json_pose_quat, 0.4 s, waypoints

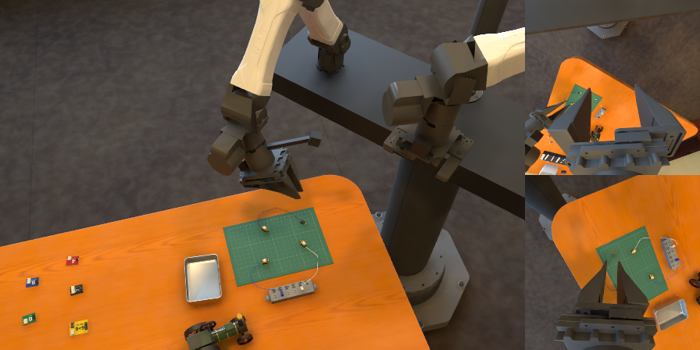R 405 -156 95, -4 44 -90, 93 35 13, 19. L 264 51 232, 2 -2 -100, 1 100 -2, 75. Camera 982 227 1081, -46 -38 -80, -60 80 -3
{"right": {"position": [0.405, -0.156, 0.095], "rotation": [0.143, -0.543, -0.809, -0.175], "gripper": 0.019}, "left": {"position": [0.264, 0.051, 0.232], "rotation": [0.010, 0.004, 1.000, -0.012], "gripper": 0.075}}

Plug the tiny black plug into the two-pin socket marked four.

{"right": {"position": [0.413, -0.145, 0.038], "rotation": [0.192, -0.703, -0.648, -0.223]}}
